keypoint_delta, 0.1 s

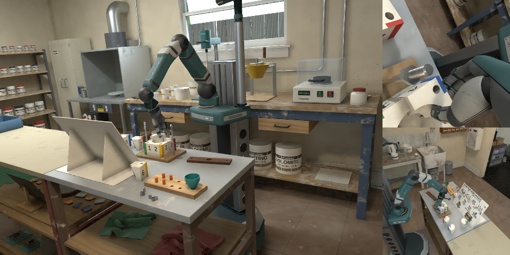R -194 432 1518, 13 94 -30, 31 25 92, 23, tips 15 27 124, 24 68 126, 7 63 126. Base. Camera 1346, -2 26 97, 100 8 0

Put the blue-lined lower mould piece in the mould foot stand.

R500507499505504514496497487t503526491i498485496m499488495 B500500500
